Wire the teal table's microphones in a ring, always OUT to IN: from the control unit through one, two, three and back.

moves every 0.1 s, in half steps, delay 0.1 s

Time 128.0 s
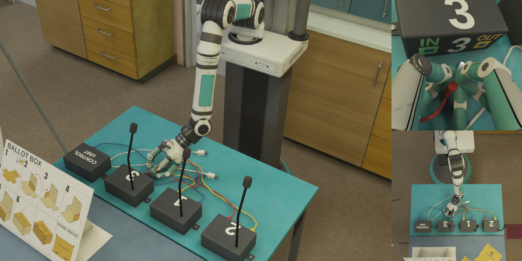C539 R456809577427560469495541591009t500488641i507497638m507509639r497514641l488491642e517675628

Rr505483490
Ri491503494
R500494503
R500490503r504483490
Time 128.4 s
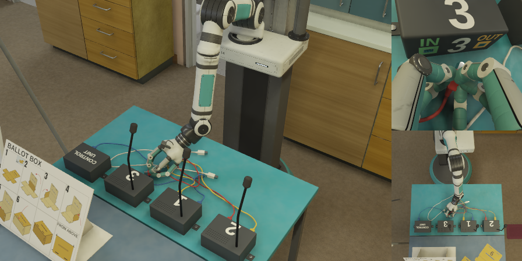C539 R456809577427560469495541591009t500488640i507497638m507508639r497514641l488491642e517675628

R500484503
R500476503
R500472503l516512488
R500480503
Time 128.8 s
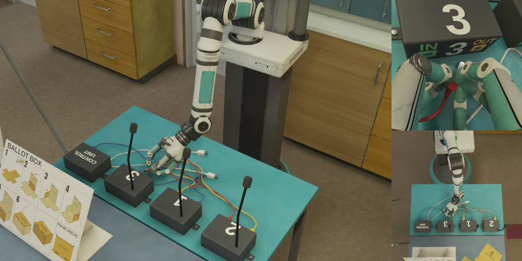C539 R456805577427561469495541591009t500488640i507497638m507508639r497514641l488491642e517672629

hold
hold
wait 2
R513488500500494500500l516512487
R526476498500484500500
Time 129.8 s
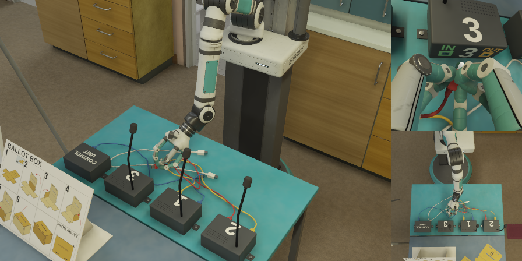C539 R467797575438561451471541587009t500488640i507497638m507508639r497514641l488491642e519661635

R574480482500434497500
R576484478502434496500
R574490475502434496500
R571492475500434497500
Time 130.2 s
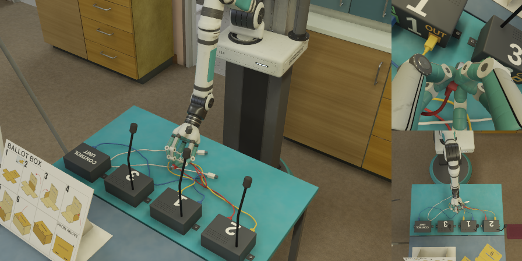C539 R482794570465563431438540568009t500488640i507497638m507508639r497514641l488491642e518657639

R570494473500434497500
R570496470502434496500
R570498470503434498500
R570498470502434499500
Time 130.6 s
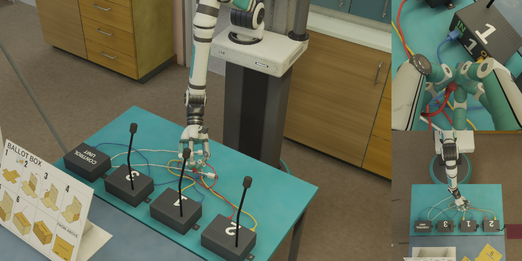C539 R500793562507564424413541527009t500488640i507497638m507508639r497514641l488491642e515657641

R573498468502434499500
R578502467503430498500r502483490
R581504467503426498500
R584508472503426500500
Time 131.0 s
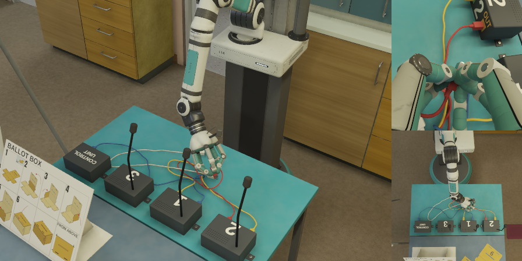C539 R516793556539566435410541487009t500488640i507497638m507508639r497514641l488491642e515661637

R586510478503426500500
R585514484503428500500
R580518490501432502500r502482490
R569520496501442502500
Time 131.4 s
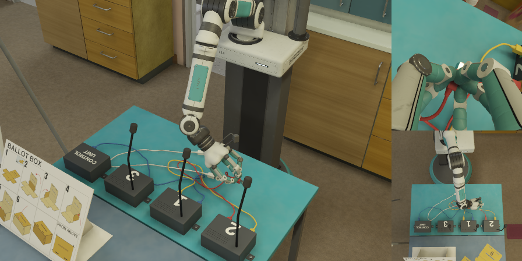C539 R535796551566567467429542443009t500488640i506497638m507508639r496514641l488491642e519672628

R556518498501452502500
R543518501500466500500
R537520503500480500500
R531526502
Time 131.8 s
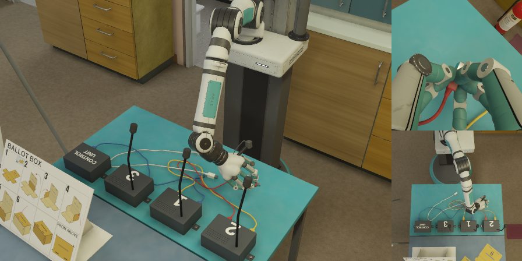C539 R548801551573568494454541421009t500488640i506497638m507508639r496514641l488491642e525683621

R528534501499498498500
R521536502
R510532500
R504524502
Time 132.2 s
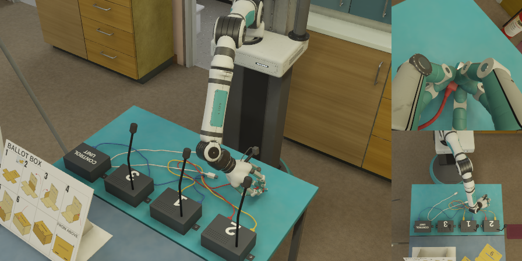C539 R555808551573568497458542419009t500488640i506497638m507508639r496514641l488491642e528689618

R501518502
R500510503
Rr501483491
Rr500483491l516513487
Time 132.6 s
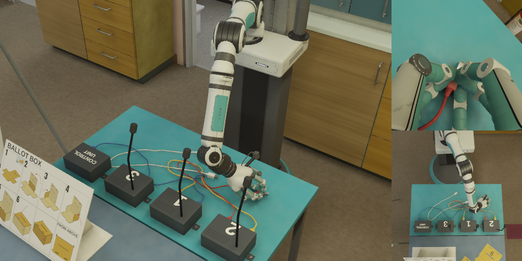C539 R555812550573568496458541419008t500488641i506497638m507508639r497513641l488491642e528693618

Rl516513486
Rt500508496i492504494m493492493r502484491l517511487
R501498504498500501500t500504498i496502497m496496497r501493496l508506494
R501492504494500505500t500500499i499500500m499500500r500501500l500501500
R504490505489500506500t500499500i501500500m500501500l499500500
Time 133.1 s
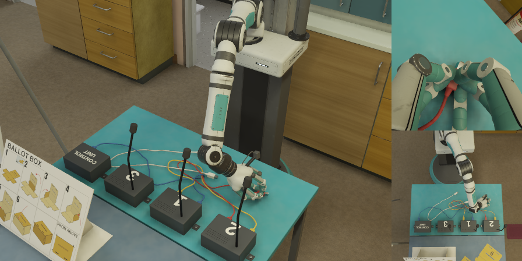C539 R555812551572569495457538418010t500487641i507496638m507508640r496514642l488490642e528691618

R504488505488500504500r500500499
R505490504487500502500t500500499i501500499m500500499r500499499l500500499
R504490502487500502500t500499499m501500499r499500499l499500499
R503490498487500502500t500494501i506498502m503504501r496504501l494499501
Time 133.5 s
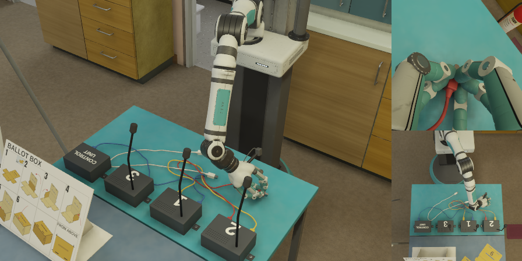C539 R556811551570570489456530416013t500485641i509496638m508510640r496516642l486490643e529687619

R501488494488500504500t500488503i514496505m507510504r491508503l487499502
R500486490490500503500t500488504i516496506m507512505r488509504l486500503
R499486486t500491504i514496506m506511505
R498488484t500494503i509498504m504507503r494503502l495501502
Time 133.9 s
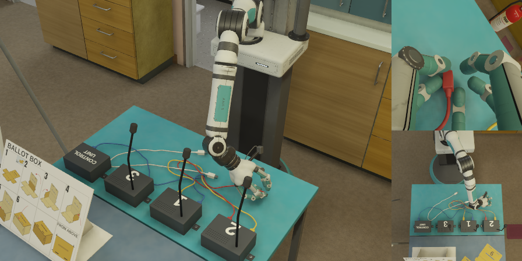C539 R556808548569571483455522413039t500472645i524492644m516521645r485524645l472489645e530683620

R498488484i506499502m503504502r497502501
R494484495r498501501
R487478510499500498500t500499500
R483478520m501501500
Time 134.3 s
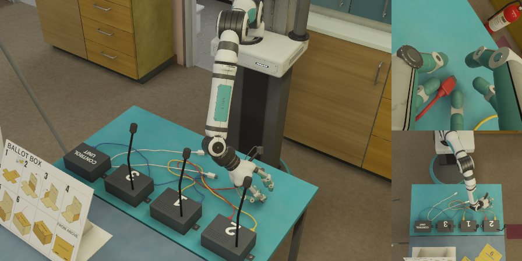C539 R555805546569571483455523413046t500469647i530491646m518525646r482526646l470490646e529682620

R481484524499500498500
R487490520
hold
hold
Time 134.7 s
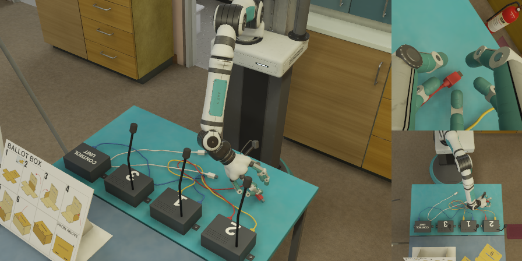C539 R552803550569570482455522413047t500468647i530491646m519526646r482526646l470490646e527679622

hold
hold
hold
R498486504499504498500
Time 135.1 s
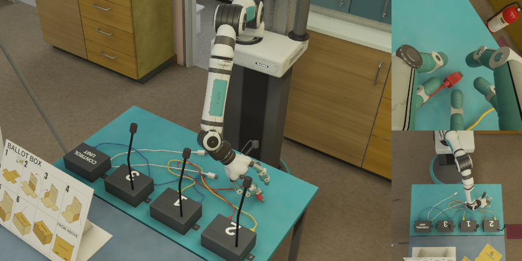C539 R552803550569570483455523413047t500468647i530491646m519526646r482526646l470490646e527679622

R498476507499510498500
R500474513500522500500
R502476519500536500500
R501476524499546498500
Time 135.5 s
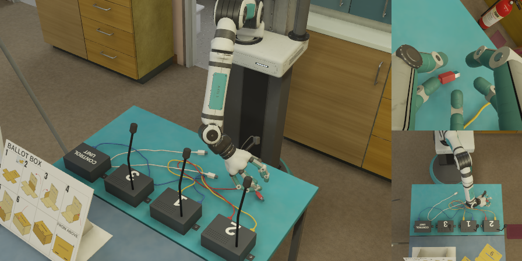C539 R552799551567570474445523420047t500468647i530491646m519526646r482526646l470490646e528674624

R499478528499548498500
R499484526500540500500
R500490520500528500500
R498496511500514500500
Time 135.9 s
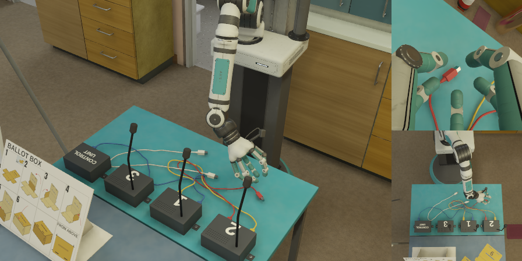C539 R552795555556569454423523441048t500468647i530491646m519526646r482526646l470490646e530662630

hold
R500498503
hold
R501498502498502501500t500502500i499500500m499499500r501499500l501501500
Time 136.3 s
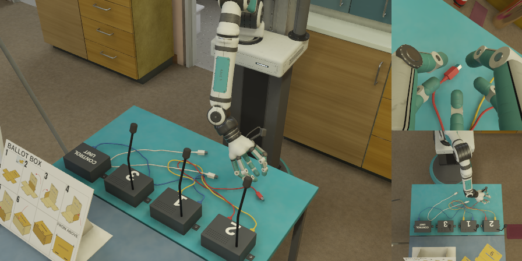C539 R552795556554569452420523444048t500468647i530491646m519526646r482526646l470490646e531661631

R507502500498508507500t500505500i495501500m497496500r503496500l505502500
R515508496496512515500i492502500m495494500r505493500l508503500
R519512496496518521500t500505500i495501500m497496500r503496500l505502500
R519512496495520524500t500505500i495502500m497496500r503496500l505502500
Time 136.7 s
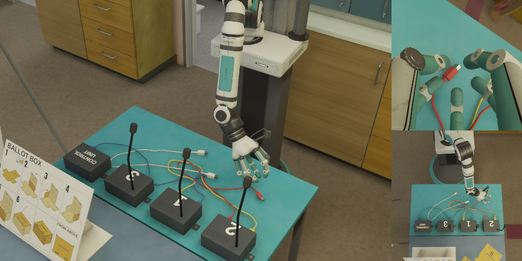C539 R554797554542573446414513451036t500474647i524492647m515521646r485521647l476492647e537659631

R518514497496520525500t500505500i496501500m497496500r502497500l504501500
R518514497495520524500t500504498i494502497m496495497r504494497l507502497
R515512496496518521500t500501500i499500500m500499500r500499500l501500500
R513512498497516520500t500502499i497501499m499498499r501498499l503501499
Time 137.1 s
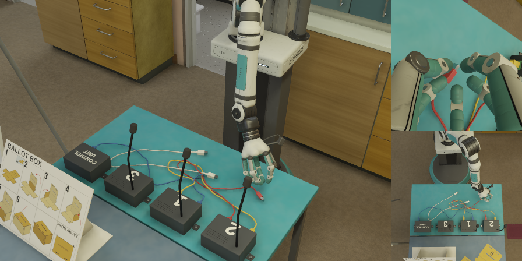C539 R558801553521577439407496464026t500479646i519494645m512517645r488516645l481494645e547658630

R513512498496518518500t500507497i491503496m494492496r506492496l509503496
R513514498494518519500t500499501i501500501m501501501r499501501l499500501
R513514498496516521500t500497502m502503502r498503502
R510512497496516518500t500496502m503504503
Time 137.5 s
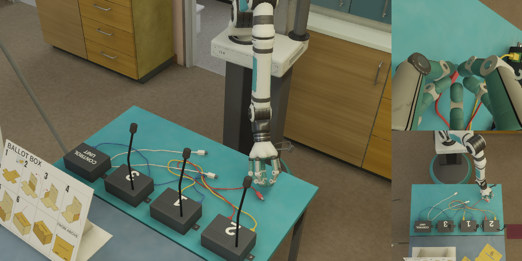C539 R560804552502577436405482475024t500479646i518494646m512516645r489516646l482494646e556660628

R509514498498516517500
R506516501498510511500
R504516499
R497514500498502501500
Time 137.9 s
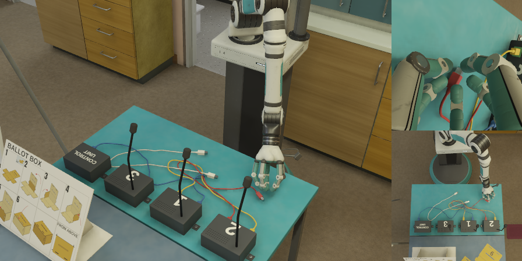C539 R562807551491576435405474482027t500478646i520493647m513517647r487517647l480494647e562663627

R489504496
R484498495500502500500
R482498493500506500500
R484500492500508500500
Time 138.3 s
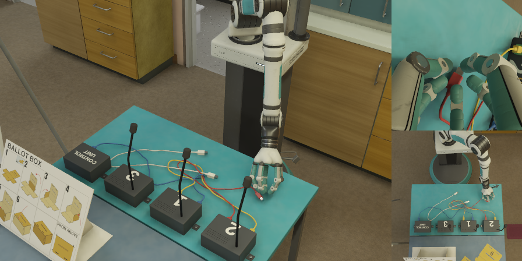C539 R559809550489575435405473485027t500478646i520493647m513517647r487517647l480494647e561666625

R484502495500510500500
R484502495500512500500
R485502494500512500500
R485500494500512500500
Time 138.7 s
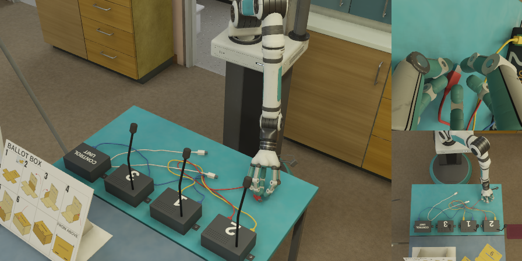C539 R555810548484576436404474493027t500478646i520493647m513517647r488517646l480494647e561667624

R484500495500514500500
R488498497500510500500
hold
R497498502498502501500
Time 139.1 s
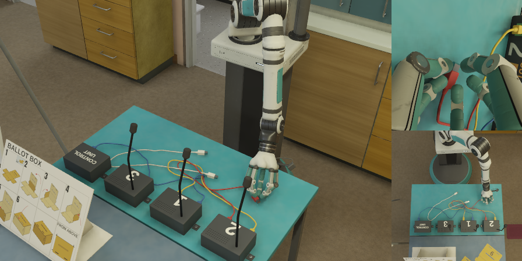C539 R553810547480576438404474499027t500478646i520493647m513517647r488517646l480494647e561668624

Rr498500501
hold
R498498501500498497500t500498500i502499500m501502500r497502501l497499500
R496498501497494490500t500496500i504499500m503504500r495504500l495498500
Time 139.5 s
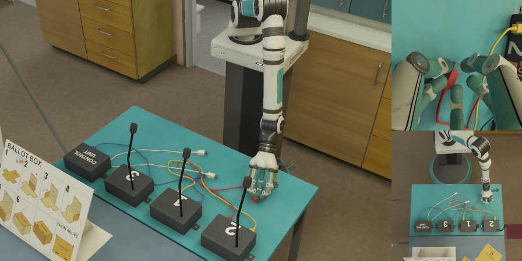C539 R553810547479575438404473500027t500478646i520493647m513517647r488517647l480493647e561668624

R492496499497490482500t500496500i504499500r495505500
R492496499498488477500r495505501
R490498500500490473500r495505501l499500500
R491498502501490472500r497503501
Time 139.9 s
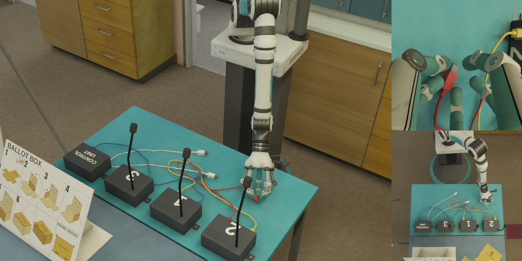C539 R552810546494576435401487493037t500474646i524492647m515521647r484522647l475492647e555667624

R491498502500490473500r499500500
R493498500500490473500r502498500
R493500500501490472500
R492502503500492473500r502498500
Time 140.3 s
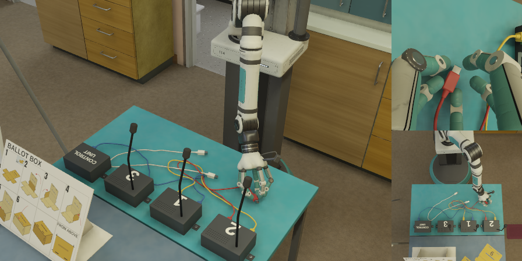C539 R550810546517575436402510485038t500474646i525492647m516521647r484523647l475492647e543668624

R494502505496494475500t500501500i498500500m499498500l502501500
R496500505498496484500i499500500m499499500l501501500
Rt500505498i492503496m495493496r505493496l508503496
Rt500511494i484505491m490486491r510485491l516506491
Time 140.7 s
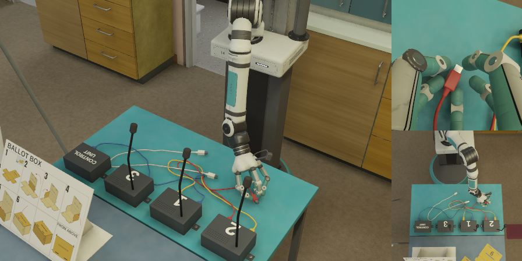C539 R550810546528572436404522483033t500476646i522493646m514519646r486521646l478492646e538670623

Rt500515492i479507487m487482487r513481487l521508487
Ri486505491m491488491r509484490l516508490
Rt500504498i494502497m495494496r504487493l510510493
Rt500499501i502500502m498498499r500492497l504508497
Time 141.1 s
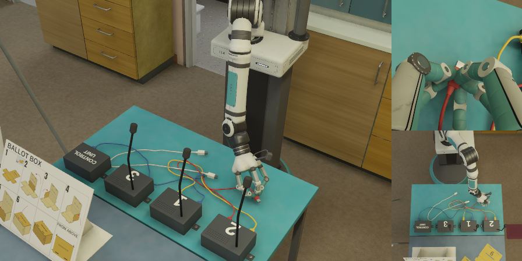C539 R550810546528572436404522482012t500487640i507497637m508509640r495516642l487490641e538670623

Rt500501500i499501500m496496497r501489495l507509495
Rt500507496i492504494m491490492r506482489l514512490
Rt500508495i490504493m491489491r507482488l515512489
R500492503l515512489
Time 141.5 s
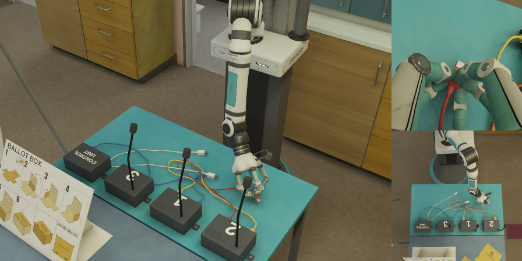C539 R550810546528572436404522482012t500487641i506497637m508509640r495516642l488490642e538670623

R500484503
R500474503
R500468503
R500478503
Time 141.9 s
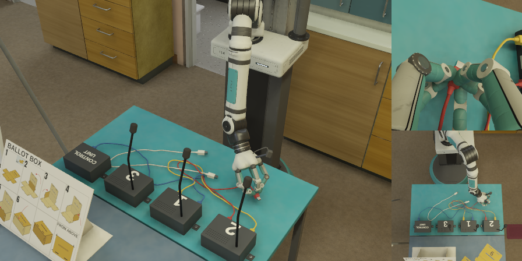C539 R550806546528572436404521482012t500487640i505498637m508509640r495516642l488490641e539667625

Rm491489490
hold
R498496501
R497494502m491489491
R483478508499504498500
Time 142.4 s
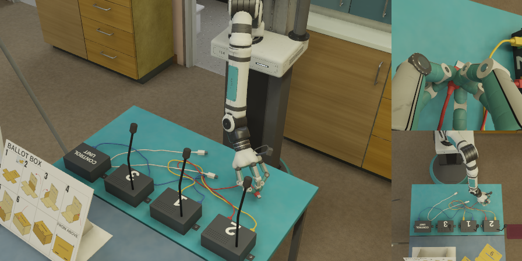C539 R550805546528572436404522482012t500487640i505497637m508509640r495516642l488490641e539666626

R466462515499512498500r505482489
R438454527497524500500
R415456536496534498500
R403468547495538496500
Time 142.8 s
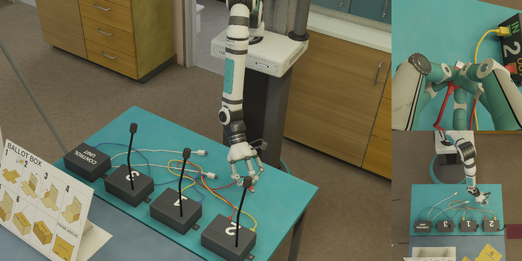C539 R539797550520571432403522495011t500487640i505497637m508509640r495516642l488490641e535658632

R399478555496540498500
R397486562496540498500
R399492565494540499500
R400500567496542501500l515513489
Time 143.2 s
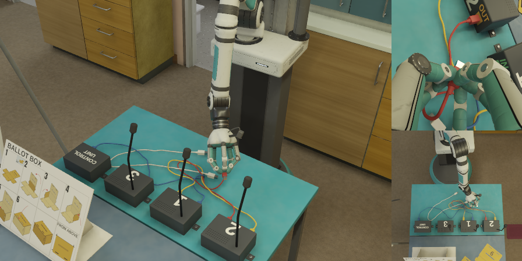C539 R519793560503568427405525519011t500487640i505497637m508509640r495516642l488490641e529654637

R401504564496542501500
R399510558496540501500
R395518550496540501500
R393528537496542501500
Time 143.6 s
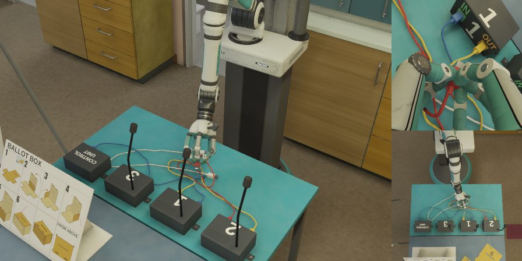C539 R497794574480566427415526546012t500487640i505498637m508509640r495516642l488490642e520654641

R397536522494540502500
R408540504496536501500
R420538490497532502500
R437532479497522502500
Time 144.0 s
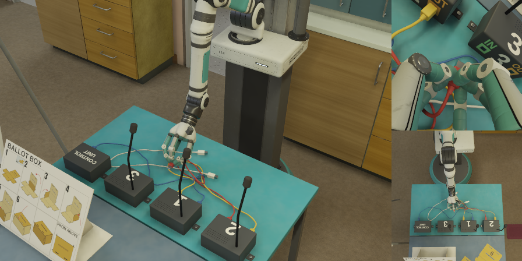C539 R472803579458563435434528570012t500487640i505498637m508509640r495516642l488490642e510665638

R454524475498512501500
R466514475
R477508480
R489502488
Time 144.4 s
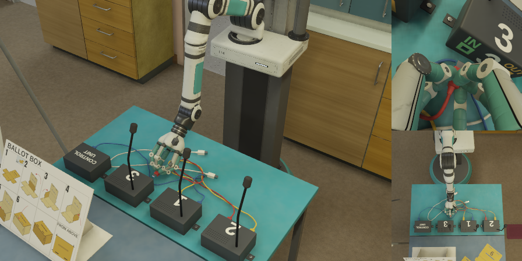C539 R462807575452562438440528575012t500487640i505498637m508509640r495516642l488490642e507670636

Rr504482489
hold
hold
R496500495498500501500
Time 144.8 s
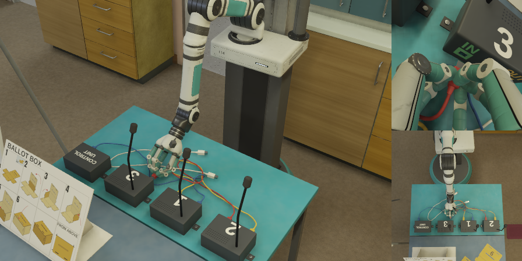C539 R461808573452562438440528575012t500487640i505498637m508509640r495516642l488490642e507671636

R492502489497500502500
R492502489
R491500492
R492498493
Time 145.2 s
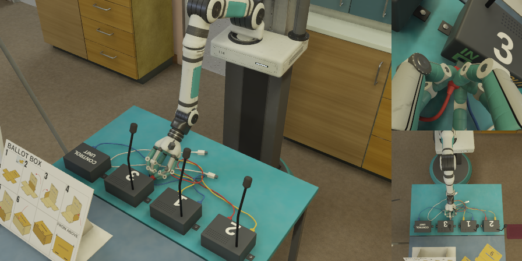C539 R459809570452561437439528574012t500487640i505498637m508509640r495516642l488490642e506673635

R492498493
hold
hold
hold
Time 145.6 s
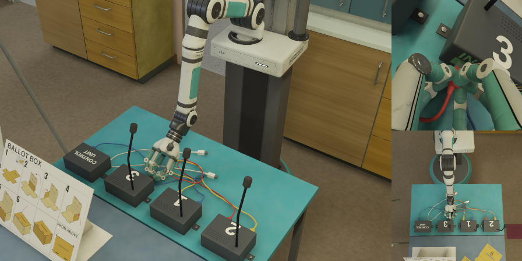C539 R458809569452561437439528574011t500487640i505498637m507509640r495516642l488490642e506673635

R496498498495500504500t500510494i490504492m489486487r507478486l519515485
R495496494492500506500t500515489i484506485m485480480r511473478l525517477
R493496490t500515489i483506485m484480479r511472477l526518476
R488496487497500502500t500517488i481506484m483477477r514471475l528518475
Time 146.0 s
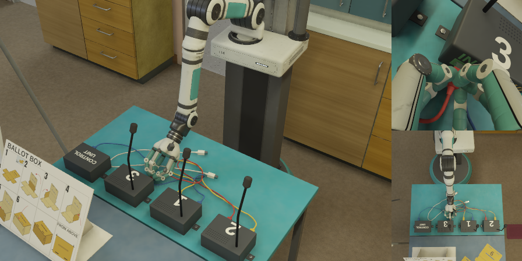C539 R458809569450558436439529574010t500489639i504499636m507509640r496515642l488489641e506674634

R486496485t500516489i482506485
R488496484m484477478
R487496482
R486498481i483505486
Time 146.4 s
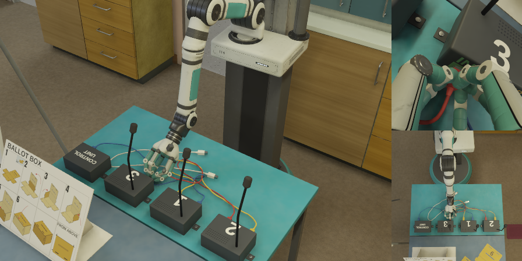C539 R457808568450558436439529574008t500490639i503500635m506510640r496515641l488489641e506675634

R484498479
R483496478
hold
hold
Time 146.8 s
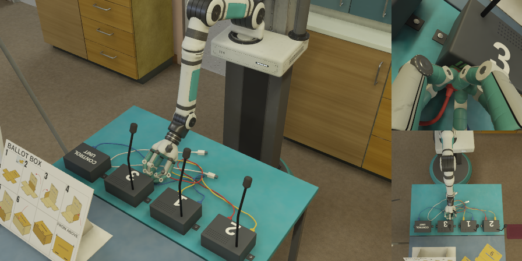C539 R456809567450558436439529574008t500490639i502500635m506510640r496515641l488489641e506676634

R496496495
R504496505
R504496505
hold
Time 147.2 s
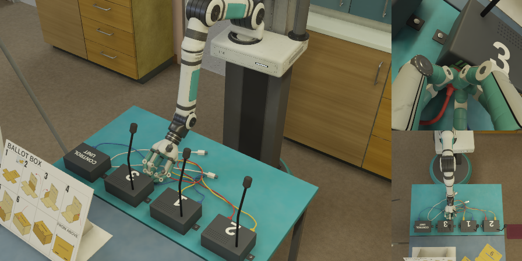C539 R457809567450557435439529573008t500490639i503500635m506509640r497515642l489489642e506675634

R502496503
Rm484477477
R500498503
hold
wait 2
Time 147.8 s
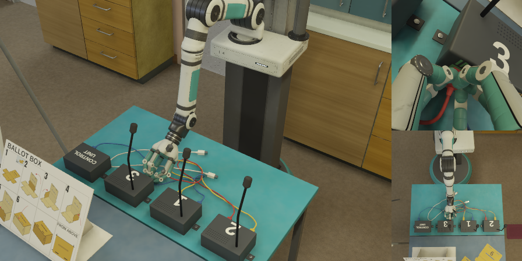C539 R457808567450557435438529573008t500490639i503500635m506509640r497515642l489489642e506676634

R504496505498500501500r513472475
R505496506497500502500t500509493i489503492m488483484r509477482l522515481
R505496506497500502500t500494502i507497504m499498498r498493496l504508496
R505496506t500480506i525492510m511513505r486508504l485501504
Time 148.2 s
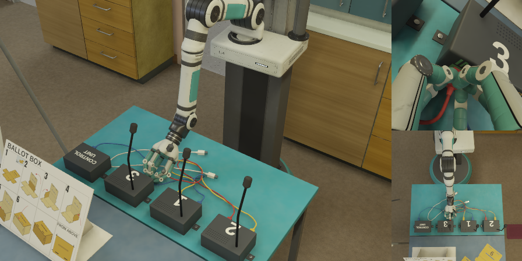C539 R457808568449555434438530573009t500489640i503500636m507509641r497515642l489489642e506676634

R507494510t500479507i528492511m513517506r484511505l480500505
R509494516r485513505l480498505
R514488519499498498500m505508502r489508503l488500502
R518480521500492500500r497502500l497501500
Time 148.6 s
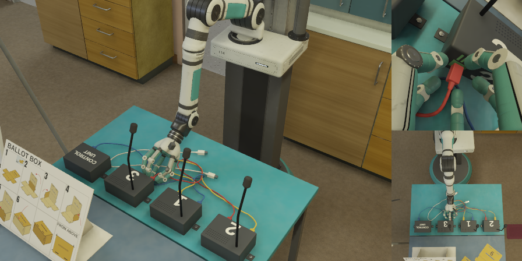C539 R459807569449555434438530572047t500468647i529492646m519524646r481527647l470489647e506675634

R521478522502480499500i501499500m500501500r501498499l501501499
R524478522503466498500t500501500
R530478520504454499500
R536476521504446499500l501500500
